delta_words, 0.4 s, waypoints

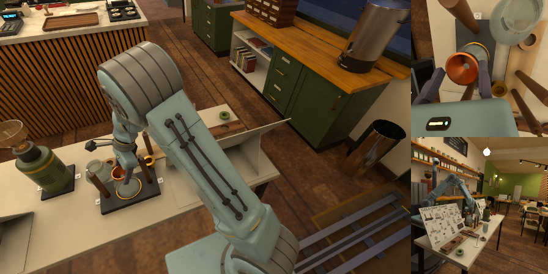R -300 572 385, -38 88 -29, -60 1 80, 67. Base. Camera 696, 0 74 67, 100 0 0

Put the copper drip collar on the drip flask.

R right 2 up 15 away 6 tipaway 0 B500500500
